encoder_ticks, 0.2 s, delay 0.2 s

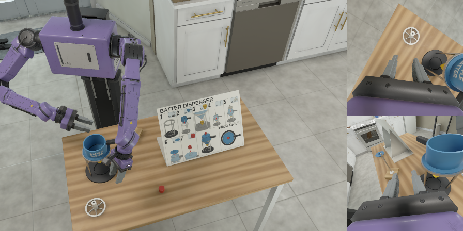R joints 48 38 106 114 85 38 -50, 390 99 939, -3 92 -39, 100 2 -2, 35. L joints 126 17 3 75 22 -46 126, 646 295 940, 26 -26 -93, -71 -71 0, 40. Torso joints 765. Base. Camera 1361 629 2132, -67 -9 -74, -13 99 0
2600,2475,3255,3341,3010,2480,1477,35,3482,2240,2078,2896,2302,1524,3484,40,765,0,0,2048

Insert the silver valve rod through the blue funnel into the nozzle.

2755,2270,3138,3393,2597,2664,1921,35,3461,2239,2080,2878,2305,1539,3484,40,765,0,0,2048
